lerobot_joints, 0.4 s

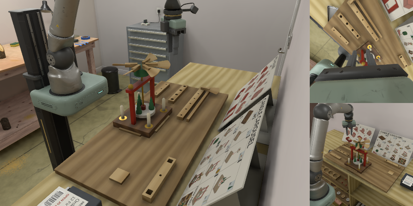R joints 0 19 18 89 -4 72 -36, 535 130 1126, 1 3 -100, 81 -58 -1, 28. Torso joints 518. Base. Camera 903 -687 1381, -42 77 -48, 88 48 -1
{"j1.pos": -0.5, "j2.pos": 18.6, "j3.pos": 17.6, "j4.pos": 89.1, "j5.pos": -4.5, "j6.pos": 72.3, "j7.pos": -36.0, "grip.pos": 26, "t1.pos": 518.0, "forward.pos": 0.0, "left.pos": 0.0, "turn_left.pos": 0.0}

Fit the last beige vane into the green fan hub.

{"j1.pos": -8.3, "j2.pos": 26.1, "j3.pos": 15.0, "j4.pos": 84.1, "j5.pos": -5.8, "j6.pos": 69.5, "j7.pos": -13.8, "grip.pos": 26, "t1.pos": 518.0, "forward.pos": 0.0, "left.pos": 0.2, "turn_left.pos": 0.0}
